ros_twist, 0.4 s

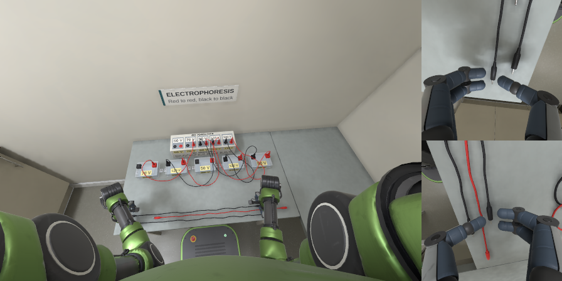R 261 -294 857, 12 -1 -99, 99 -2 12, 17, tips 0 -18 129, 12 17 131, -12 17 131. L 275 410 856, 6 0 -100, -100 1 -6, 18, tips 0 18 130, 12 -17 131, -12 -17 131. Base. Camera 102 -6 1795, 55 -5 -84, -9 -100 0

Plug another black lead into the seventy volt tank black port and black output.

right_twist: {linear: {x: 0.003, y: 0.000, z: -0.064}, angular: {x: 0.02, y: 0.18, z: -0.01}}
right_gripper: {position: 0.014}
right_thumb: {thumb_x: 0.000, thumb_y: 0.003, thumb_z: 0.001}
right_index: {index_x: 0.000, index_y: -0.003, index_z: -0.001}
right_middle: {middle_x: 0.000, middle_y: -0.003, middle_z: -0.001}
left_twist: {linear: {x: -0.001, y: 0.003, z: -0.055}, angular: {x: 0.00, y: 0.06, z: 0.00}}
left_gripper: {position: 0.014}
left_thumb: {thumb_x: 0.000, thumb_y: -0.009, thumb_z: -0.004}
left_index: {index_x: 0.000, index_y: 0.004, index_z: 0.001}
left_middle: {middle_x: 0.000, middle_y: 0.008, middle_z: -0.003}
cmd_vel: {linear: {x: 0.000, y: 0.000}, angular: {z: 0.000}}
